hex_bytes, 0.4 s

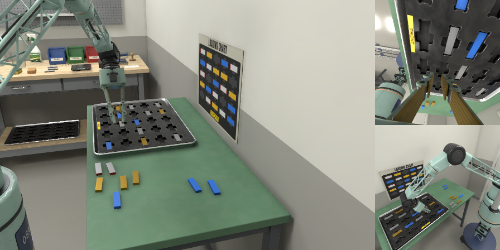R -329 568 1415, 18 83 -52, 95 -1 31, 26. Base. Camera 651, 0 39 92, 100 0 0

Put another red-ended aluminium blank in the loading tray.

4166E0AA77C38507C9DA5800800800
